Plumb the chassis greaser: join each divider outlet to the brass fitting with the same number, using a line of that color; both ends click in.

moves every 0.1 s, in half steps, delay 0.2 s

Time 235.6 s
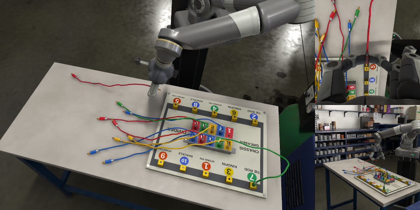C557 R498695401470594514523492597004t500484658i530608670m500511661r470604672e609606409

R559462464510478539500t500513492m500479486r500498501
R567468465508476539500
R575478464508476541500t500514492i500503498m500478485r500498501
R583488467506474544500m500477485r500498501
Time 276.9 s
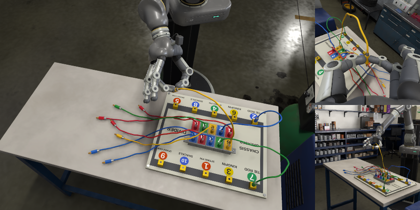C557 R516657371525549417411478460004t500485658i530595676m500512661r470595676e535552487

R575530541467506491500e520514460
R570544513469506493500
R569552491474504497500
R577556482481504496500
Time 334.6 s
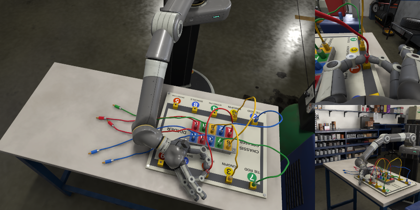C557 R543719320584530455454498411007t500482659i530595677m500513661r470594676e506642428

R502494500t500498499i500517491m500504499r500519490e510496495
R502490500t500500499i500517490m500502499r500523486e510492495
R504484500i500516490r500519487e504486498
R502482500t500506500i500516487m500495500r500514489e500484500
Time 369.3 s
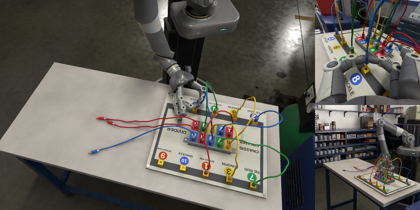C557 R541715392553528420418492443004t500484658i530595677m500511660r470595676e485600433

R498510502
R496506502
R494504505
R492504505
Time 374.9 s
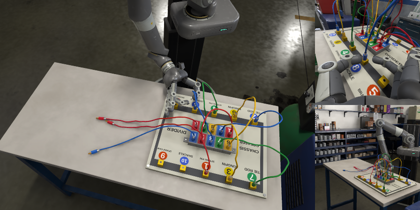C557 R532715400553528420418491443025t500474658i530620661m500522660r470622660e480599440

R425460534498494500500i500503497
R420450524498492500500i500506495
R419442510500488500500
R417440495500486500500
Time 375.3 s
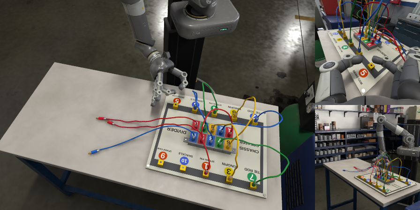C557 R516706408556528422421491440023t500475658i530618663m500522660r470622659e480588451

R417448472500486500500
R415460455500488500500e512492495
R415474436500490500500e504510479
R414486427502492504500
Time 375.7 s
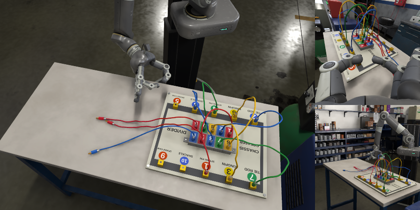C557 R497694403564529428427491432023t500475658i530624657m500522660r470622659e485580455

R416490426509486511500
R422490428516480518500
R430492429523472530500
R437494432528466539500
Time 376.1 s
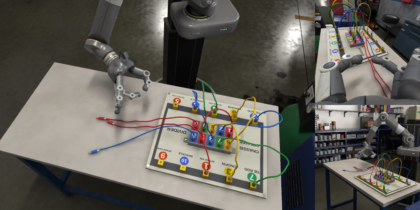C557 R477691386570542442439492421023t500475658i530624657m500522660r470622659e486584448

R441496436527462547500
R443500440524460552500
R446506441520460554500
R448516443516460557500
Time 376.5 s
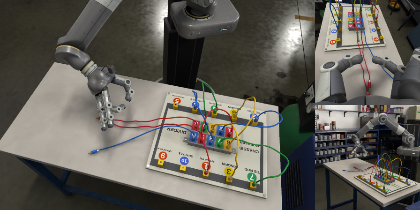C557 R465691374564571470465493407023t500475658i530624657m500522660r470622659e492589436

R450522443510460557500
R450526447506460558500e547524449
R450530447500458554500e546520455
R448532445495458551500
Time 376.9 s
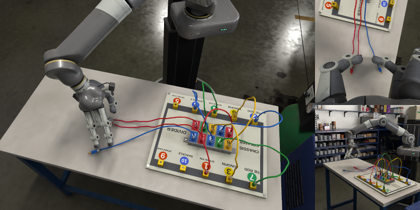C557 R452695363534594494498494400023t500475658i530624657m500522660r470622659e500595425

R446540449494464543500
R449548453493470533500
R458558462496478519500
R465566471497486508500
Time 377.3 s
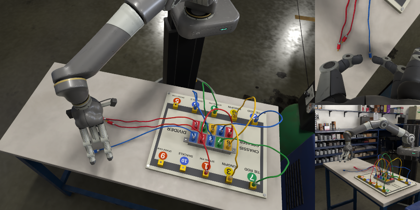C557 R439705350504600496529495404023t500475658i530624657m500522660r470622659e504602418

R474568483496492504500
R487560489
R497544494
R498528498
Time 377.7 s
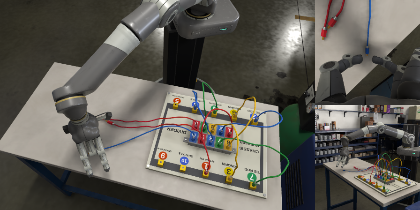C557 R434718346502600495534495406023t500475658i530624657m500522660r470622659e499615415

R498514500
hold
hold
R500502500
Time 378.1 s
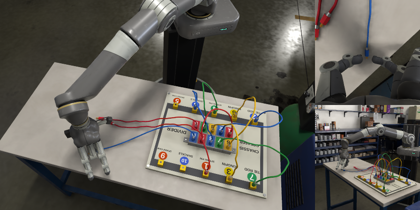C557 R434721346502600495534495406023t500475658i530624657m500522660r470622659e498617415

hold
hold
hold
R500506500
R500516500
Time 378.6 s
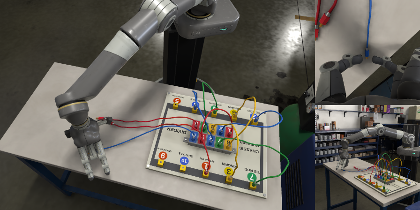C557 R434721346502600495534495406023t500475658i530624657m500522660r470622659e498617415

R502528500502498500500
R502534498
R500532498500498500500
R500528500
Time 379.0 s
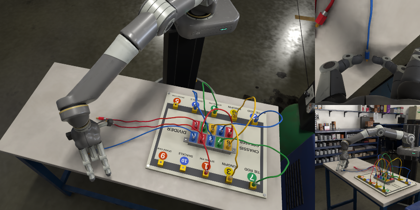C557 R434726346502600496535495406023t500475658i530624657m500522660r470622659e497622414

R500518500
R502512500
hold
hold
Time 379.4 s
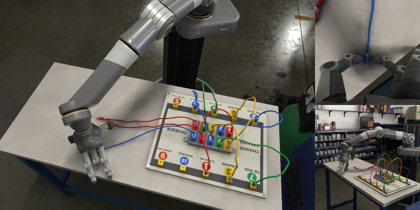C557 R434731345502600496535495406023t500475658i530624657m500522660r470622659e497624414

hold
Rt500505499m500495500r500503497
R500500500
Rm500495500
Rt500504500m500495500r500503497
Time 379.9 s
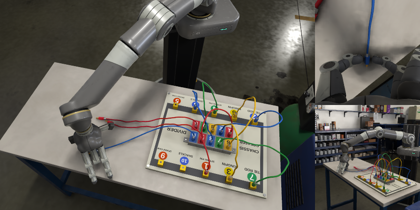C557 R434731345502600495535495406019t500477658i530624657m500520660r470622659e497624414

Rm500495500
Rt500503500m500495500
Rt500504500m500495500
Rt500504500m500499500
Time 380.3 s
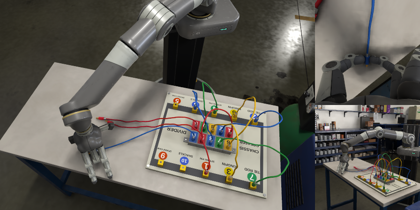C557 R434731345502600496535495406008t500482658i530624657m500513660r470621660e497624414

Rt500501499m500498499r500503497
Rt500501498i500497502m500495497r500501499
R500498500i500495504r500499501
R500492500t500503498i500495504m500494497r500498501
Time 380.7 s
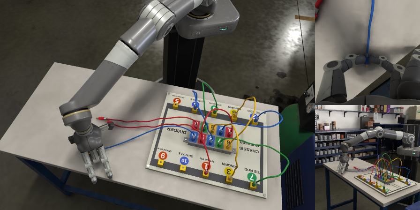C557 R434731346502600495535495406007t500483658i530624657m500513661r470621661e497624414

R500482500i500492506r500498501
R500474500i500492506m500494497r500497502
R500470500t500504498i500492506m500493497r500492506
R500472500t500505498i500492505
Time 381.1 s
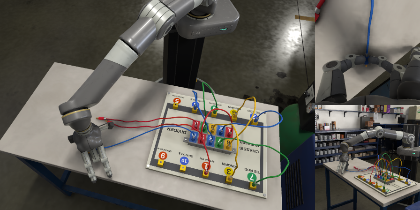C557 R434728345502600495535495406005t500483658i530615665m500511660r470617663e497622414

R502482500i500492505m500492496r500492505
Rt500506497i500492505m500491495r500493504
R500498500t500506497i500492505m500490494r500493504
Ri500492504r500492505
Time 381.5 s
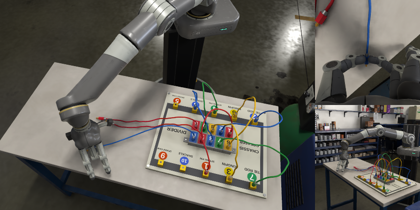C557 R434724345502600495535495406005t500483658i530606671m500511660r470607670e498620414

Ri500494503r500492504
R500494500t500508496i500498501m500487493r500496502
R502486500i500504498r500502499
R506470499502504498500t500509496i500506497m500486492r500506497
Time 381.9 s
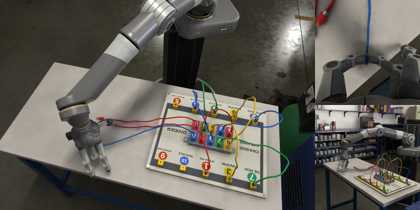C557 R434724345502600496535495406005t500483658i530599674m500511660r470599674e497620415

R508454501503510492500t500509495i500506497m500485491r500506497
R519442504506514483500t500510495
R535436510509520471500t500510494m500484490
R558438516510526459500m500483489
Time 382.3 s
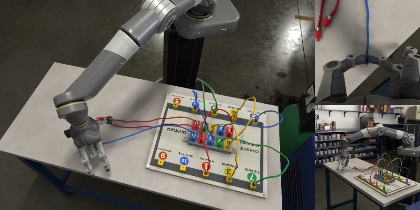C557 R435716346506600497530495405005t500483658i530604672m500511660r470604672e497617416

R579444524511528449500
R591450521510528441500t500511493i500499500m500481488r500499500
R593456508507530437500
R588462493503530435500t500512493i500498501m500480487r500498501
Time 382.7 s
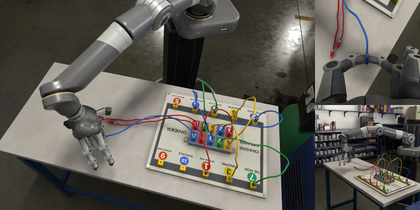C557 R453701350542591499507496400004t500483658i530605671m500511660r470605671e492617419

R578464480499530434500
R565470465495530436500t500513492i500497501m500479486r500497501e473546511
R554480454492532439500
R555496452490530445500t500514492i500497501m500478485r500497501
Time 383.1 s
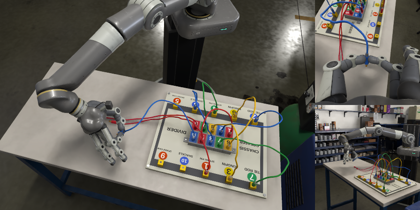C557 R469693346573567488486498401004t500484658i530603672m500511660r470603672e486623422

R562510457489524455500
R577522466491518469500t500514491i500498502m500476483r500498502
R592534476494514483500
R597538484497508492500t500515490i500497502m500475482r500497502
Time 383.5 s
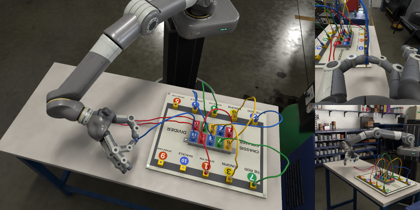C557 R482692336588535468466500406004t500484658i530600673m500511660r470600673e486626421

R593542486e543482471
R585548483
R573554482500500500500t500516490i500497501r500497501
R563550483
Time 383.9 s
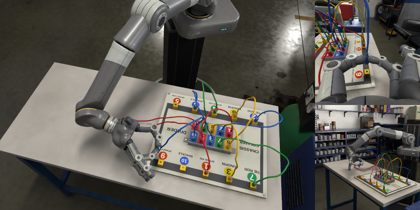C557 R503701332588529464462500407004t500484658i530598675m500511660r470598675e495621416

R556542482
R554528478
R548518481
R537506486
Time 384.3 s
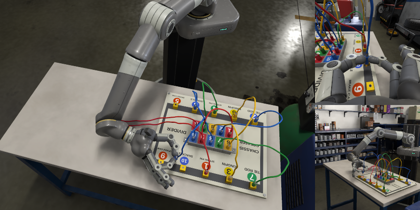C557 R519712327589529464462500407004t500484658i530595676m500511660r470595676e500626412

R521500492
R512498495
R506500497
hold
